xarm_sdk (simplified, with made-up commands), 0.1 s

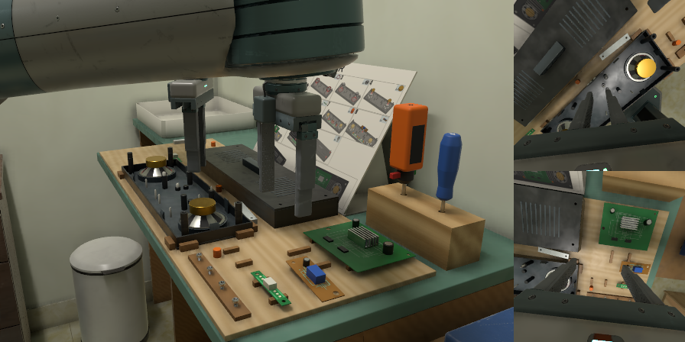R 534 -315 896, 0 0 -100, -15 -99 0, 106. L 512 -62 890, 0 0 -100, -69 -72 0, 30. Base. Camera 97 -878 1167, 54 78 -31, 82 -57 -1
right.set_servo_cartesian([533.6, -314.9, 895.5, 179.9, 0.2, -8.4])
right.set_gripper_position(704)
left.set_servo_cartesian([512.2, -62.1, 889.9, 179.9, -0.3, -43.8])
left.set_gripper_position(198)
base.move(0.0, 0.0, 0.0)

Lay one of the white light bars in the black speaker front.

right.set_servo_cartesian([543.2, -248.6, 896.9, 180.1, 0.2, -8.4])
left.set_servo_cartesian([542.8, 4.8, 889.9, 179.9, 0.3, -38.3])
